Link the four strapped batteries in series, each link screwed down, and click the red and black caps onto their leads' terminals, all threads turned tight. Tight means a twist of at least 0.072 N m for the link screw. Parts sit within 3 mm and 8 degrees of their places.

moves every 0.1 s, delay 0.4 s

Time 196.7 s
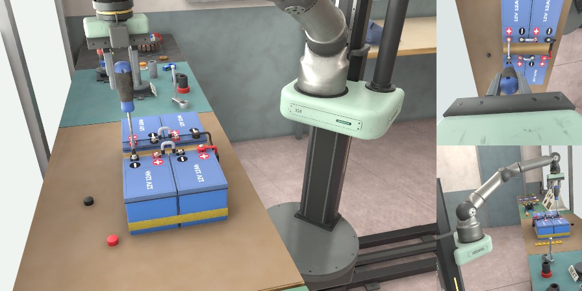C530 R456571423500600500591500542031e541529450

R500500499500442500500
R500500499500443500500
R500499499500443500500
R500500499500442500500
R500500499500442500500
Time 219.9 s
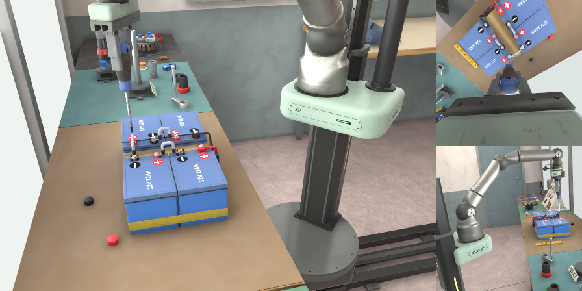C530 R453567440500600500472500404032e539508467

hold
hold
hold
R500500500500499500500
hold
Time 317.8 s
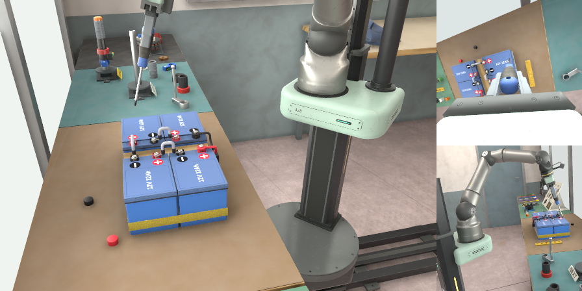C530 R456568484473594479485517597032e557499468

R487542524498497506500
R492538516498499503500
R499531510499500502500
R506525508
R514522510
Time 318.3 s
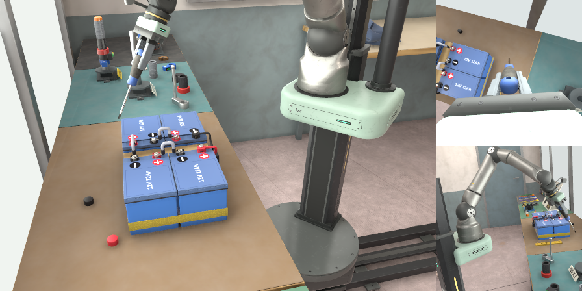C530 R446589504459586470442501581032e540498481

R519523513501500499500e492506500
R520527514e489509499
R519530513e486512500
R516532513
R514533510501500499500
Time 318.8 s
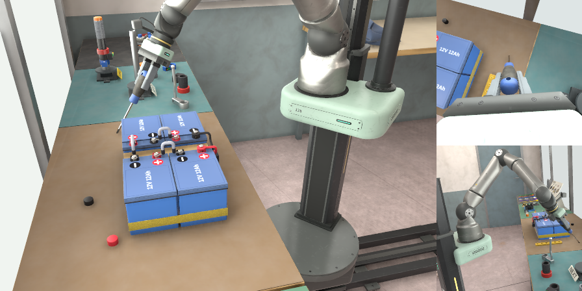C530 R447606511456584468441500581032e530503484

R511533508501500498500
R509531506
R506524504
R503515503
R501507501
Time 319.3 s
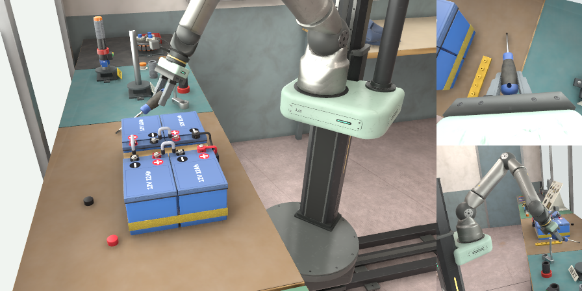C530 R456622518457585469441500581032e522509484

hold
hold
R500500500500500500512
hold
hold
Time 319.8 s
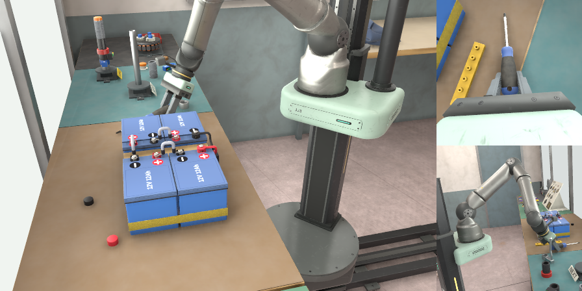C530 R459633520458585469441500581032e515517484

hold
hold
hold
R500494500
R500486500
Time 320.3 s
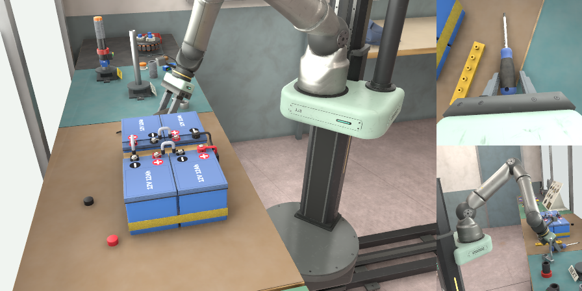C530 R459633520457585469441500581044e515517484

R500474499500501500500e517482499
R498465494499506500500
R493464480497521500500
R487469468493536500500
R485475459489544500500
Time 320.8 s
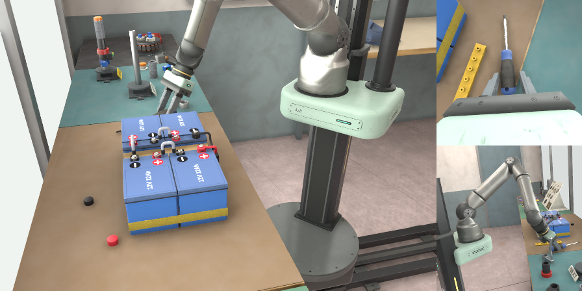C530 R459631520457585469441500581044e517515485

R484479457486548501497
R485481456484549502500
R486483458482548503500
R487484462481544503500
R488484466481541503500e494488527
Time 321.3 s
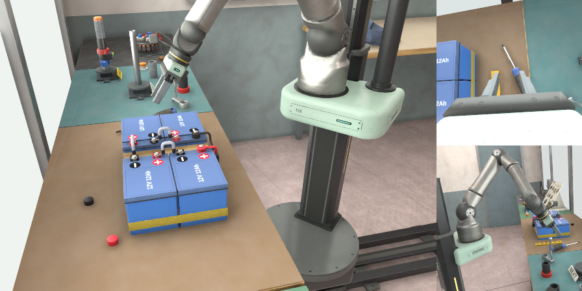C530 R454613507446583484485510598044e538500479

R489484467480542503500e494498508
R491489461478544502500
R490494461477545501497
R490499461476545500500
R491502460475545499500
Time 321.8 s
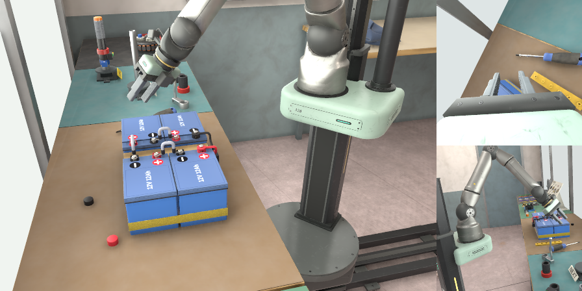C530 R446603485439579508562542566041e545492487

R492503460475545497500
R492505460475544495500
R493507459475543493500
R493512458476543490500
R492519456477541487497
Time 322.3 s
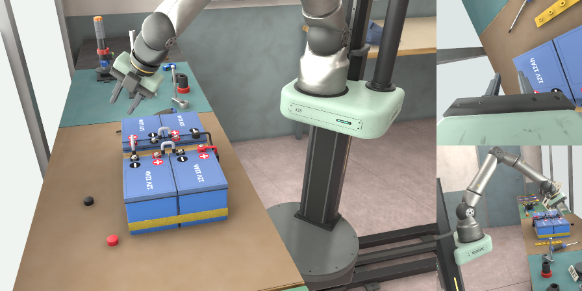C530 R441600463451585521582553476038e539499480

R491527455481534486500
R490532454486523488500
R489535455492510495500
R488535459497498502500
R490529467500493505500
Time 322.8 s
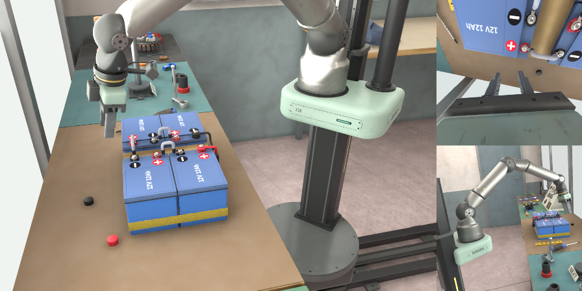C530 R437606440481598508533514407036e524516473

R492523478500493504500
R495516488500495503500
R497511496
R499506499
R500504500
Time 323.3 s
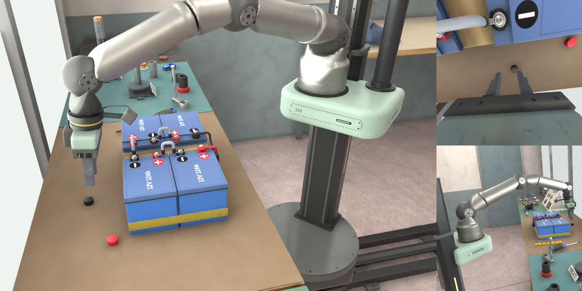C530 R431623417489599498518500402035e512544466

hold
R500501500
hold
hold
hold
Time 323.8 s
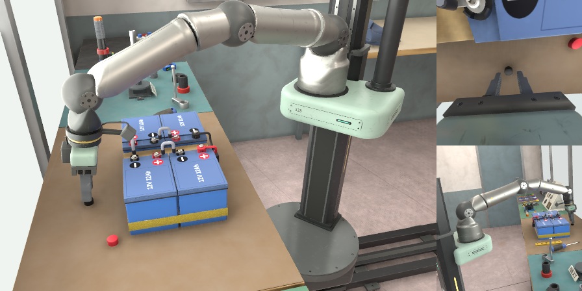C530 R430629414487599497522500402035e511550465

R499505501500500500497
R499510501
R499513501
R500511500
R500507500
hold
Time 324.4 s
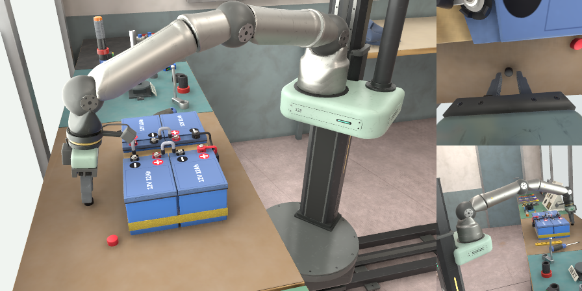C530 R430631414487599497522500403032e511550465

hold
R500500500500500501468
hold
hold
hold
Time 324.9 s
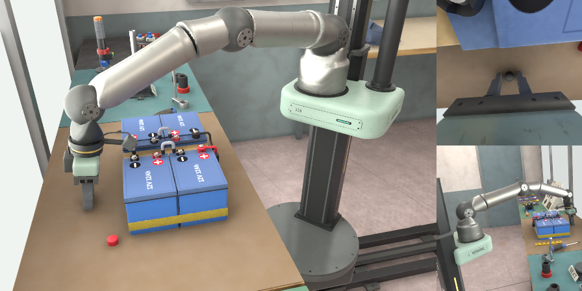C530 R430635414487599497522500403032e510553465

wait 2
R500494500
R501487501
R505477504
R510468506
R518459511
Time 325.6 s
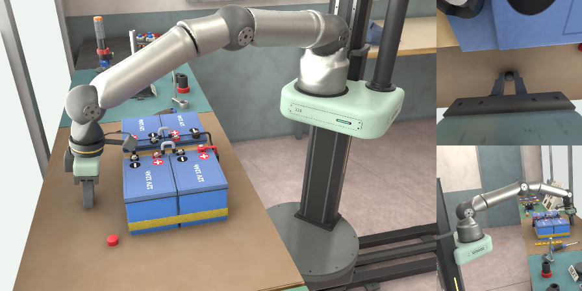C530 R430635414486599497522500403020e511552464

R525456515
R529454517
R530457518500500499500
R534465521
R540475524
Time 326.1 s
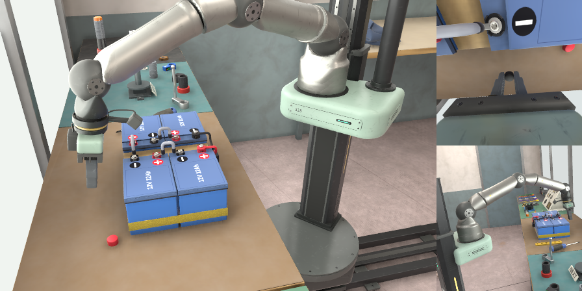C530 R433623416486599497522500403020e516536466

R545486526
R547495528
R547500529
R547502528
R546506527
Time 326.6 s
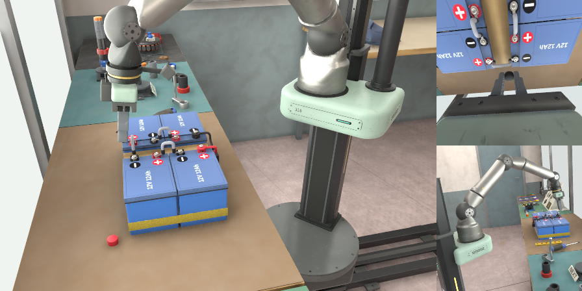C530 R453600428486599496523499403020e532507475

R541510525
R529511518
R518510511
R509509505
R503508502
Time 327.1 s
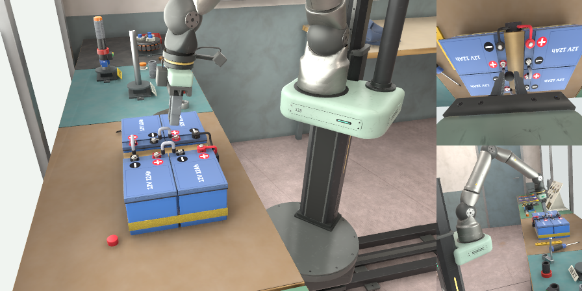C530 R477599442486599496523500403020e550490486

R500506500
hold
R500501500
hold
hold
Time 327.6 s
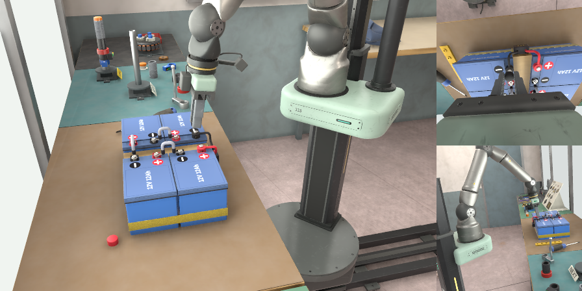C530 R489605449486599497522500403020e554488489

hold
hold
R500505499
R500511498
R500513499500500501500
R500512500
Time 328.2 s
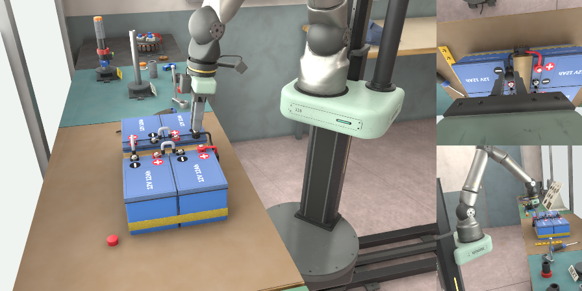C530 R489606449486599497522500403020e553488488

R500509500
hold
hold
R500503500
R500500500500500499510
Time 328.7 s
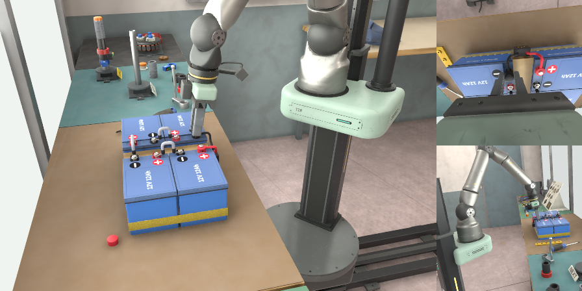C530 R488610448485599496522500403020e552489486

hold
hold
hold
R500498500
R500495500
R500492500500500499500
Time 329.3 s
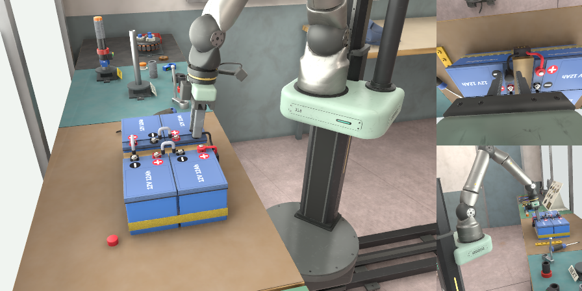C530 R488610448486599497522500403030e552489486

R501490500501500495500
R501490500502500490500
R500493500503499490500
R500496500502499493500
hold
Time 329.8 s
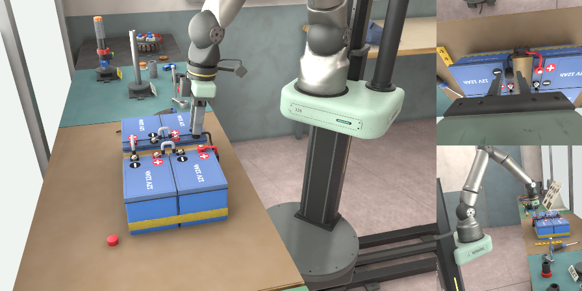C530 R489607448487599497522500403030e552489487

R500500501500500499500
hold
R500500500500500500470
hold
hold
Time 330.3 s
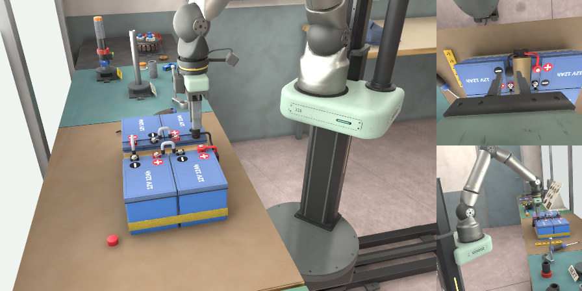C530 R489605449500600500523500403030e549490488

hold
R500502500
R500505500
R500508500
R500510500
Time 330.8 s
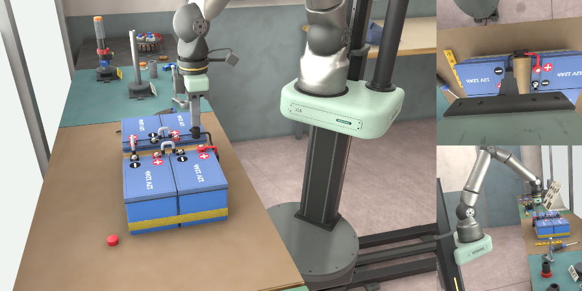C530 R489605449500600500523500403000e549490488

R500511500
R500515500
R500516500
hold
R500513500
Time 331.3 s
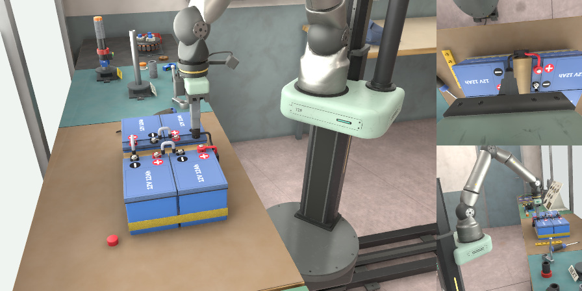C530 R489606449500600499523499403000e548490487

R500508500
R500503500
R500497500
R500495500
R500495500
hold
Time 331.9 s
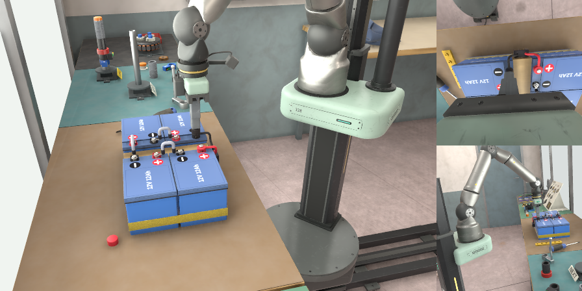C530 R489606449500600500523500403000e548491487

hold
hold
R500494499
R498489496
R492488484497500499500
R485490469494500498500
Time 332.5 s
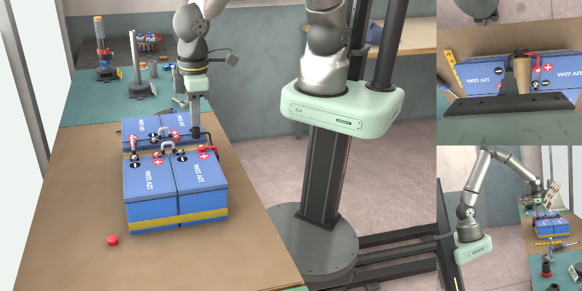C530 R489605449500600500523500403000e549490488

R479494456491499497500
R475498449490499497500
R473501446489499497500
R473503446489499497500
R474506447489499498500
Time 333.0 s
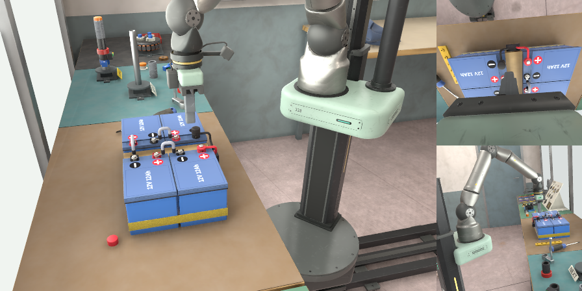C530 R485600441501600495523495403000e547491487

R474510446489499498500
R474511446489499498500
R473512447489499498500
R475513448489499498500
R476516451489499497500
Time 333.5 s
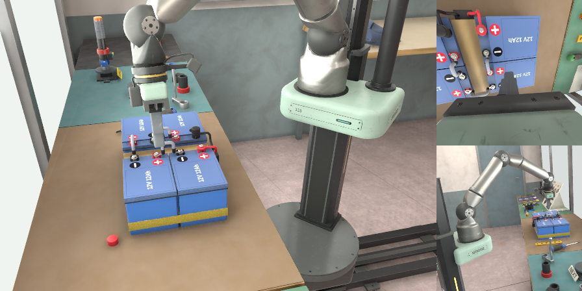C530 R471600412507597476524475406000e532506477

R481526461491500498500
R486537473494500499500
R493535485496500500500
R497529494
R499518499
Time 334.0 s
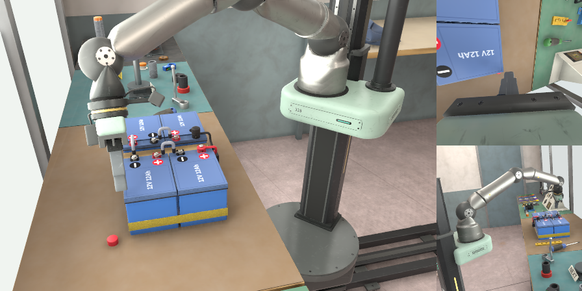C530 R457607384513590458525456414000e516534467

R499512500
R500506500
R500503500
hold
hold
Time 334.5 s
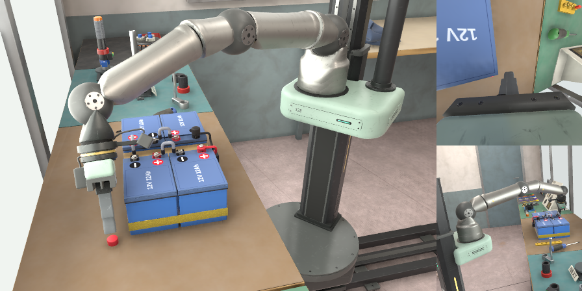C530 R453623376514587453524451416000e511554463

hold
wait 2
R500506500
R500513500
R500518500
R499519502501500500500
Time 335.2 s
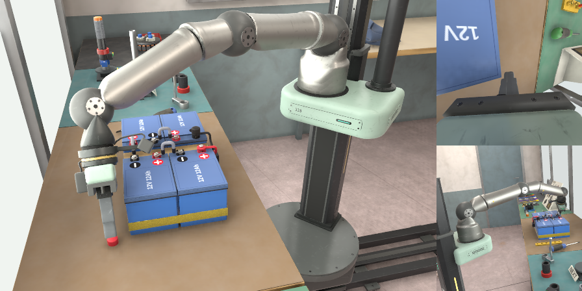C530 R453625376513587452524451417000e511555463

R497513510504497501500
R495506518507494503500
R494501521507493504500
R494502521507493504500
R492502522508492505500
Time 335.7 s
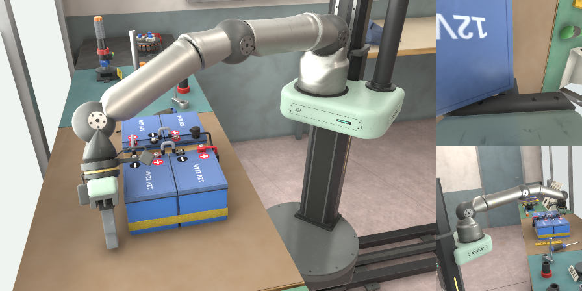C530 R453632377513587453524451416000e511559463

R492501522509492505500
R492501520507493504500
R491501520506493503500
R490501520505493502500
R491501519504494502500
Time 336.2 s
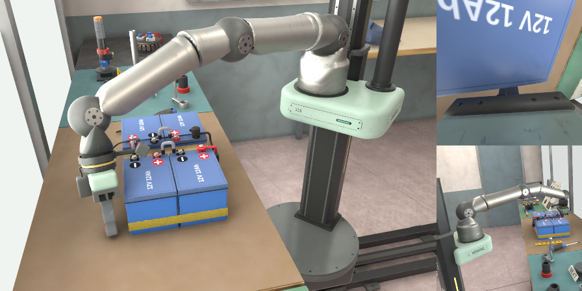C530 R449634388512594467539465415000e510558463

R491499518501494501500
R491496515500494500510
R493492511502497502500
R496488507505499505524
R496488507509500508500
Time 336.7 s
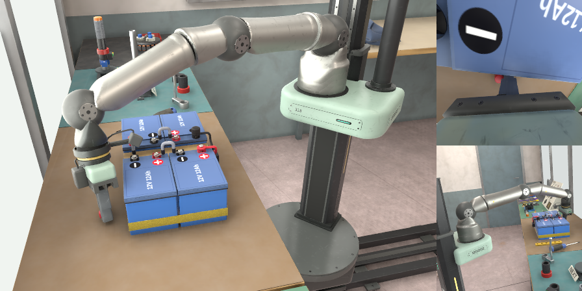C530 R444634400510597479552477418000e509558465

R493494509511501509505
R494497507509501507500
R496499506505500505500
R498500503503500503500
R499499501
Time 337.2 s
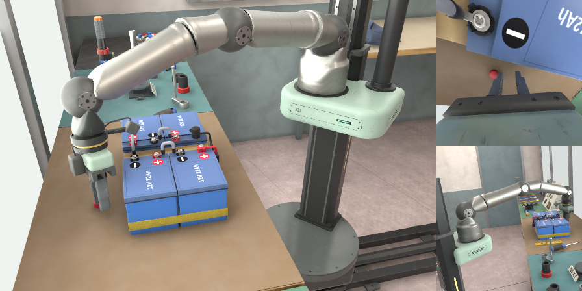C530 R440629406502599489557489419031e509553465

hold
R500500501501500500503
hold
R500500500500500500500
R500500500
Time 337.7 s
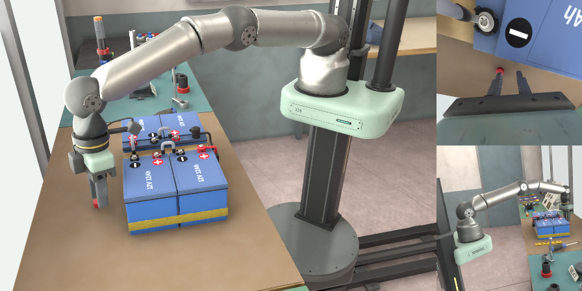C530 R439629408496600496557499418031e512552463

hold
hold
hold
hold
R496500506
R493502511
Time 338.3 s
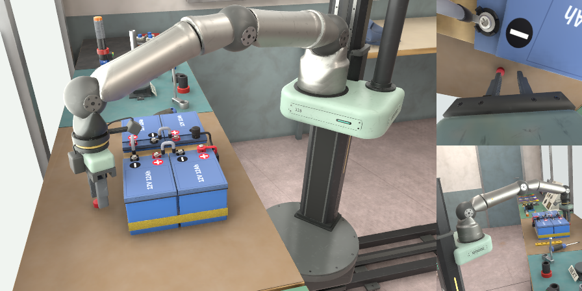C530 R439629408496600497557500418034e512552463

R493506511501500499500
R495511507501500499497
R497514504
R499513502
R500508500
R500503500
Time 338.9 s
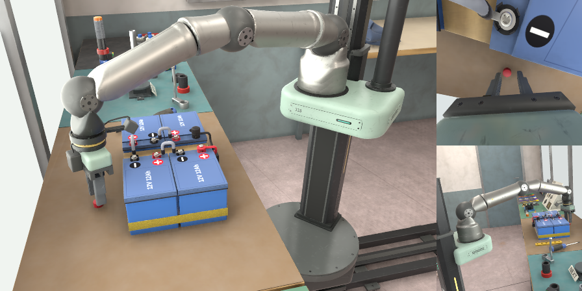C530 R436631412497600498557500418034e511552464

hold
R500500500500500500469
hold
hold
hold
hold
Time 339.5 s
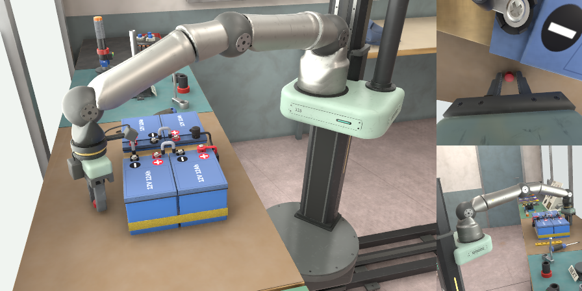C530 R436635412497600498557500418031e510556465

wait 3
R500494500
R501485500
R503472501500501500500
R507460502
R512451505500502500500
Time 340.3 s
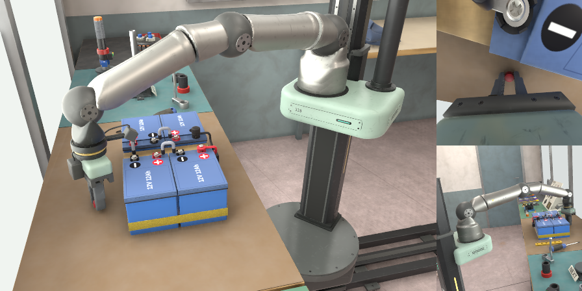C530 R436635412497600498557500418020e510556465

R518446507500504500500
R528450510500507499500e529445504
R538459513500509499500e536443505
R547475516501510500500e540444509
R553488519501512500500e541449511
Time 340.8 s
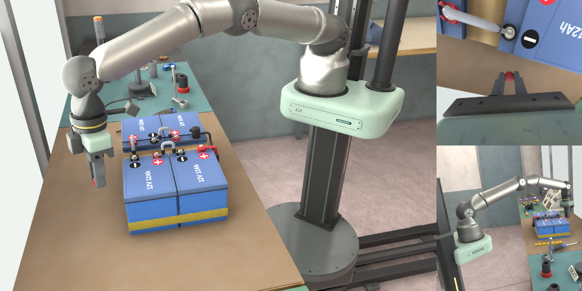C530 R439618413496600498555500417020e513541466

R556496519500513499500e541457512
R557500520500512499500
R556504520500511499500
R552507518501509500500
R539510514501505500500
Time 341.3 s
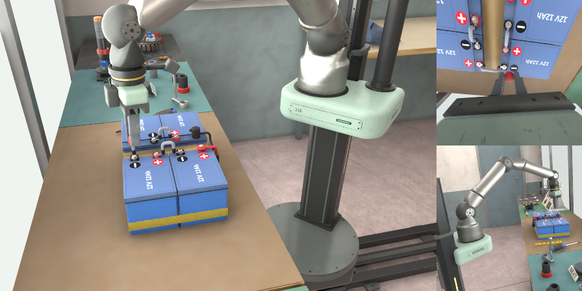C530 R461599421496600498540500408020e534510470

R526513509
R512512505
R504510501
R501507500
R500504500
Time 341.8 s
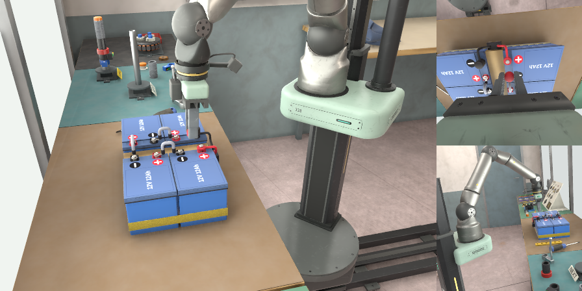C530 R488601430496600499523500403020e552494477

hold
hold
hold
hold
hold
